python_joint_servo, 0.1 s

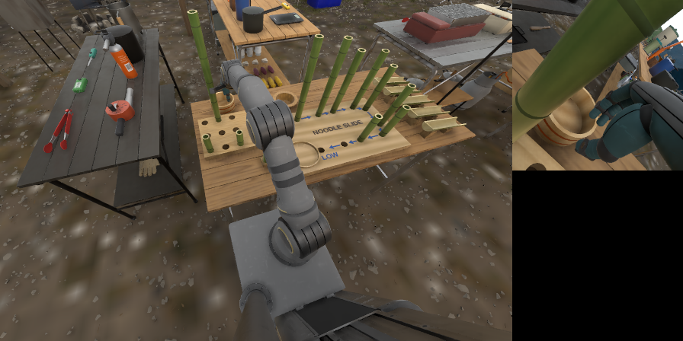R joints -10 41 -9 64 5 31 1, 693 62 113, 13 0 -99, 99 4 13, 30, tips 13 18 105, 18 61 105, 3 60 105. Torso joints 356. Base. Head -17 59. Camera 5 139 593, 49 -15 -86, -29 -96 0
arm.servo_j([-0.183, 0.720, -0.156, 1.115, 0.089, 0.535, 0.011])
arm.gripper.move(0.030)
arm.move_thumb(0.013, 0.018, 0.105)
arm.move_index(0.018, 0.061, 0.105)
arm.move_middle(0.003, 0.060, 0.105)
torso.move(0.356)
base.move(0.000, 0.000, 0.000)
head.move(-0.299, 1.026)

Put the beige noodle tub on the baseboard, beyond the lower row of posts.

arm.servo_j([-0.110, 0.810, -0.048, 1.029, 0.130, 0.514, -0.128])
arm.move_thumb(0.013, 0.018, 0.104)
arm.move_index(0.018, 0.060, 0.105)
head.move(-0.296, 1.027)
